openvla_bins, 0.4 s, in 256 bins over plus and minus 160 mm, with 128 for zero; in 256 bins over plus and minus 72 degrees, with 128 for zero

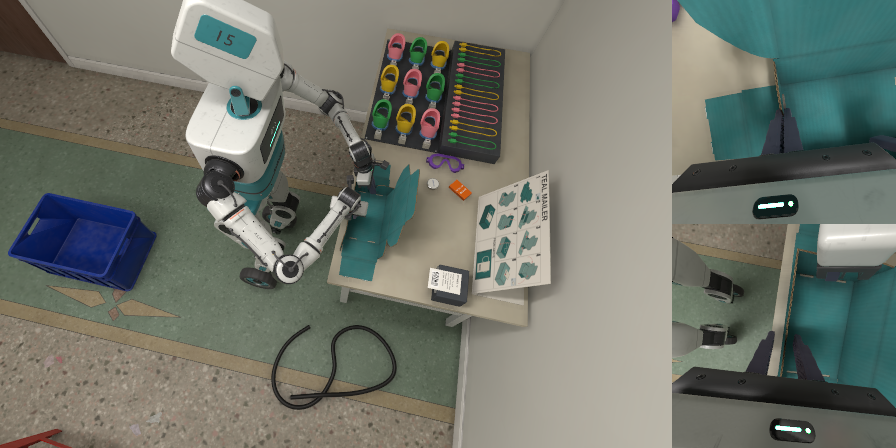R 51 -38 1475, 3 17 99, 98 19 -7, 35. L 153 -138 1553, 27 45 85, -20 89 -41, 3. Base. Camera 2159, 2 -42 -91

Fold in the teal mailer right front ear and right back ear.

116 162 72 140 136 136 199 128 128 128 128 128 128 7 128 128 128
